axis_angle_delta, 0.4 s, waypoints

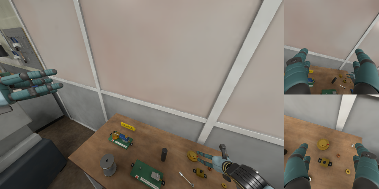R 401 -415 158, 66 -18 -73, -20 -98 6, 112, tips 19 -66 131, 19 66 131, -19 66 131, -19 -66 131. L 428 257 620, 74 -67 -7, -59 -70 40, 112, tips 19 66 131, 19 -66 131, -19 -66 131, -19 66 131. Base. Camera 142 -6 737, 86 -5 -50, -6 -100 0

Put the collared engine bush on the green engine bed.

right position: -6.0 -0.8 -3.2; rotation: 0.36 0.56 -0.75 21.3; thumb: 0.0 0.0 0.0; index: 0.0 0.0 0.0; middle: 0.0 0.0 0.0; ring: 0.0 0.0 0.0
left position: 0.0 0.0 0.0; rotation: 0.60 -0.58 0.54 0.1
base: 0.0 0.0 0.0
